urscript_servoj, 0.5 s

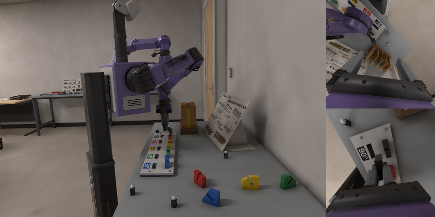R joints 109 -3 62 108 83 68 30, 315 76 110, 0 -1 -100, 81 -59 1, 18. L joints 153 47 56 116 98 109 -159, 387 176 407, 0 0 -100, 0 100 0, 94. Torso joints 820. Base. Camera -276 -1160 472, 42 89 -19, 90 -43 -5
servoj([1.9008, -0.0485, 1.0737, 1.8787, 1.4512, 1.1867, 0.5185]) # right
rq_move(207) # right
servoj([2.6757, 0.8200, 0.9762, 2.0313, 1.7018, 1.8957, -2.7666]) # left
rq_move(0) # left
set_torso([0.820])
set_base([0.000, 0.000, 0.0000])

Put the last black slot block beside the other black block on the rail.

servoj([1.8028, -0.2076, 1.0347, 1.7158, 1.4398, 1.1304, 0.4499]) # right
rq_move(255) # right
servoj([2.6770, 0.8214, 0.9767, 2.0315, 1.7025, 1.8965, -2.7673]) # left
